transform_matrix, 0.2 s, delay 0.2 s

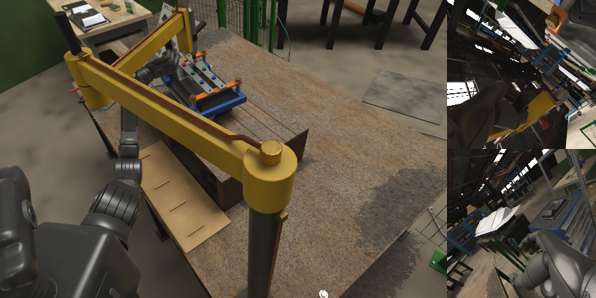R 690 -150 567, 26 92 -29, 96 -27 0, 56, tips 15 11 124, 21 82 125, 4 82 125, -12 83 122, -28 85 110. L -20 885 563, 4 97 26, -100 4 0, 0, tips 16 -40 123, 24 -53 125, 6 -49 124, -10 -44 56, -22 -42 51. Base. Camera 356 -96 1090, -14 67 -73, 99 15 -5
right matrix: 0.081 0.962 0.261 0.690 0.284 -0.273 0.919 -0.150 0.956 0.000 -0.295 0.567; gripper: 0.056; thumb: 0.015 0.011 0.124; index: 0.021 0.082 0.125; middle: 0.004 0.082 0.125; ring: -0.012 0.083 0.122; little: -0.028 0.085 0.110
left matrix: 0.012 -0.999 0.042 -0.020 0.258 0.044 0.965 0.885 -0.966 -0.001 0.259 0.563; gripper: 0.000; thumb: 0.016 -0.040 0.123; index: 0.024 -0.053 0.125; middle: 0.006 -0.049 0.124; ring: -0.010 -0.044 0.056; little: -0.022 -0.042 0.051
base: 0.000 0.000 0.000

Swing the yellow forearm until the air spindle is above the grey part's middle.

right matrix: 0.082 0.962 0.261 0.690 0.282 -0.273 0.920 -0.150 0.956 -0.002 -0.294 0.567; gripper: 0.057; thumb: 0.015 0.010 0.124; little: -0.027 0.084 0.110
left matrix: 0.014 -0.999 0.043 -0.020 0.255 0.045 0.966 0.885 -0.967 -0.002 0.255 0.563; gripper: 0.013; thumb: 0.015 -0.030 0.124; index: 0.024 -0.063 0.125; middle: 0.006 -0.062 0.125; ring: -0.010 -0.043 0.058; little: -0.022 -0.041 0.052
